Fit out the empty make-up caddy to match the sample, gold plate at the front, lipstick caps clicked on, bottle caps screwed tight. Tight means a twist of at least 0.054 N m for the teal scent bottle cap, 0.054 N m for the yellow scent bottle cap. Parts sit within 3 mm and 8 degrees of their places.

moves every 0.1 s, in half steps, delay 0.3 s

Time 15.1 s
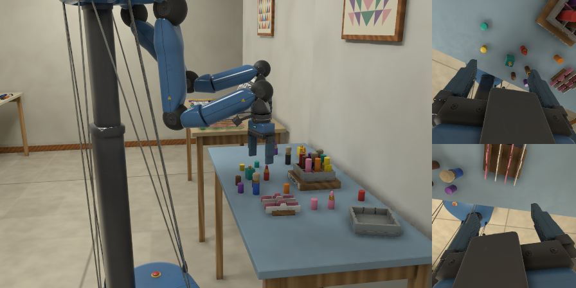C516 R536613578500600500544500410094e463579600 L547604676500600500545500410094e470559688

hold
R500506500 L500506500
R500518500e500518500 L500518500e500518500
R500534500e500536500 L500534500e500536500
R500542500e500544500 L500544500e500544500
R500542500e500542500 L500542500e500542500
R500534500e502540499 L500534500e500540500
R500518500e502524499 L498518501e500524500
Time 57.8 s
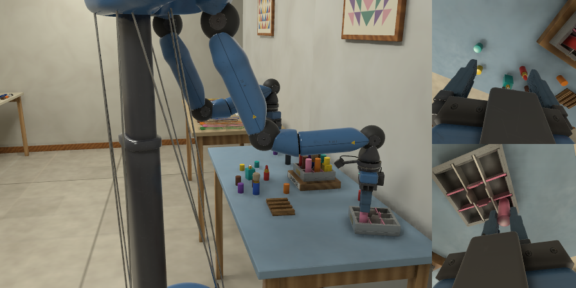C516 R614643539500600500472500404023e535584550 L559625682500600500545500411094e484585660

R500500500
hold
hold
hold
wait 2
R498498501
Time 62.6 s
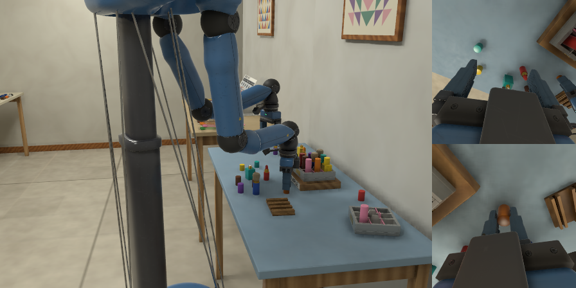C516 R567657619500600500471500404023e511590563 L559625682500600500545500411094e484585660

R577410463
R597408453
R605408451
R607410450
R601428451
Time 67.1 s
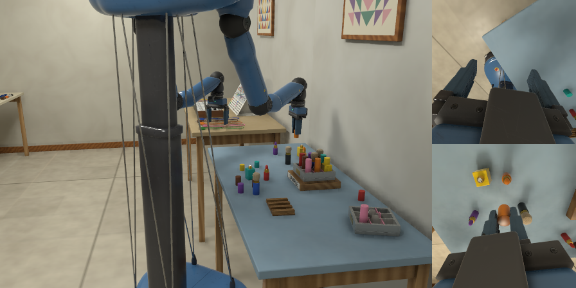C516 R599629722499600500523500403023e546580663 L501625770500600500584500446094e448585713

R504514498
R500504500
R498500501500502500500
hold
hold
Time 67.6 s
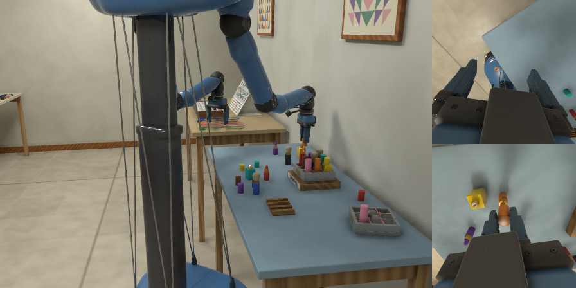C516 R607638720500600500523500403023e550577664 L501625770500600500584500446094e448585713

hold
hold
hold
R498498501
hold
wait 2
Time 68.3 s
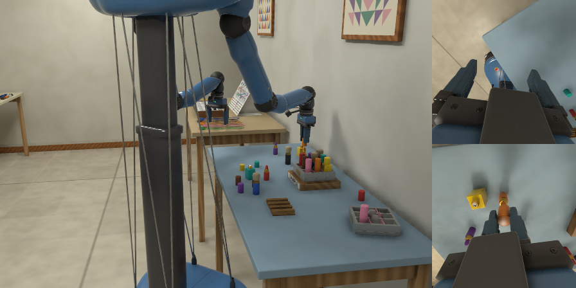C516 R607638721500600500522500403023e550577664 L501625770500600500584500446094e448585713

R500506500
R500514500
R500524500
R502530499
R502532499
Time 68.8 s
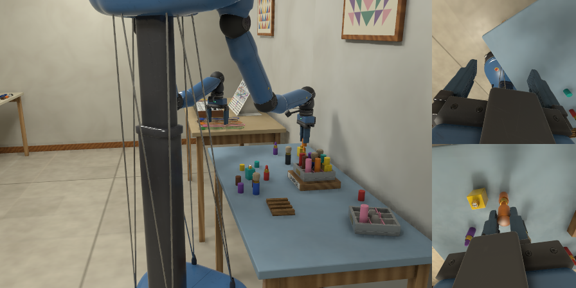C516 R607639721500600500522500403023e550577664 L501625770500600500584500446094e448585713

R500530500
R496526497
R496522495
R496516495
hold
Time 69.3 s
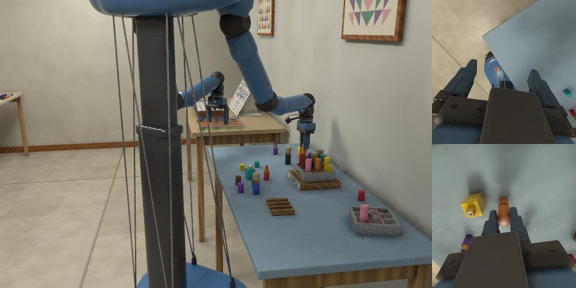C516 R607647721500600500522500403023e551577665 L501625770500600500584500446094e448585713

hold
hold
R496492495
R497464495
R504428489
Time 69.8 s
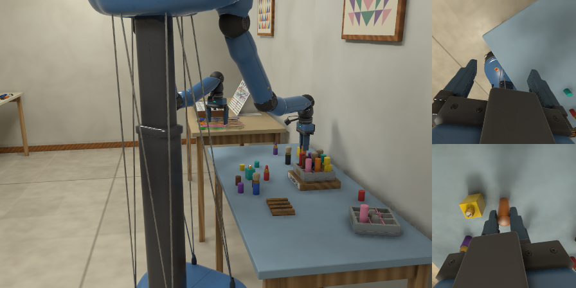C516 R607648721501600501522501403023e551577664 L501625770500600500584500446094e448585713

R506408475
R513404445
R521412414
R527444391
R530474379
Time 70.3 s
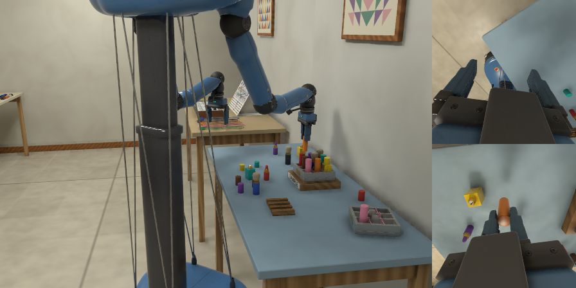C516 R607635718500600500522500403023e549579662 L502625770500600500584500446094e448585713

R530492374
R528498373
R525500372
R525500372
R522500371
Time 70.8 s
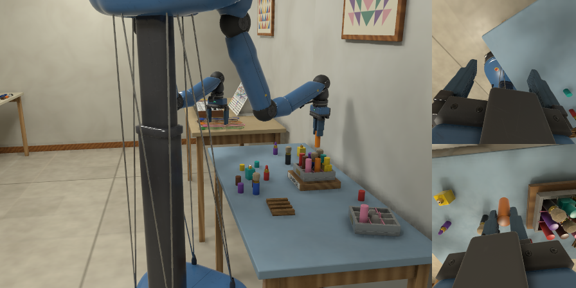C516 R615622686500600501522501403023e548583649 L501625770500600500584500446094e448585713

R520500371
R518500371
R518500371
R515500370
R512500370
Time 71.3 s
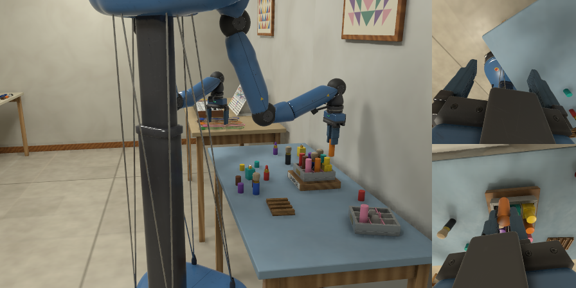C516 R621622655500600501522501403023e546586637 L501625770500600500584500446094e448585713

R511500370
R511498370
R508498370
R506500370
R503500369
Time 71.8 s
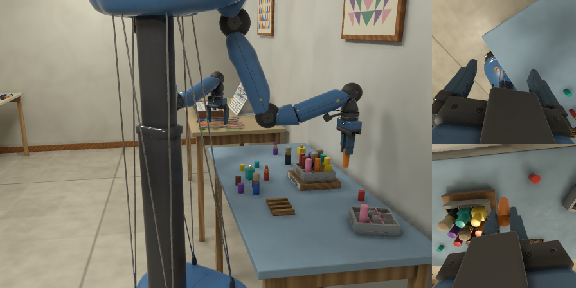C516 R625622616500600501522501403023e548585627 L501625770500600500584500446094e448585713

R501498369
R499498369
R499500369
R497500370
R495504371
